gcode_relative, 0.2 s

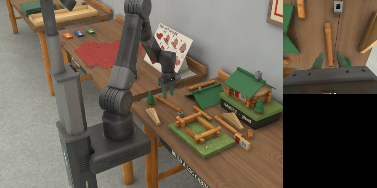R 446 170 70, 0 0 -100, -99 -17 0, 42. Base. Camera -432 -1228 1036, 39 77 -50, 88 -47 -4

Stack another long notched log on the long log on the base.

G91 G1 X-0.3 Y0.6 Z-11.6
